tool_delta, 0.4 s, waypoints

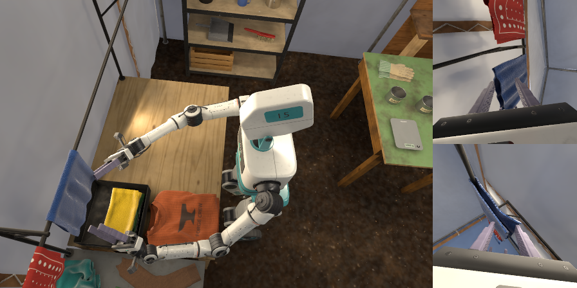R -413 1067 386, -46 -45 -77, -72 69 3, 57. L -376 1103 202, -66 -70 26, 72 -69 -3, 58. Base. Camera 2304, 5 89 45, 100 -6 0

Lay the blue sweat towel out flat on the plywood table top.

R506492506499500501500 L500500500501500500501 B500500500
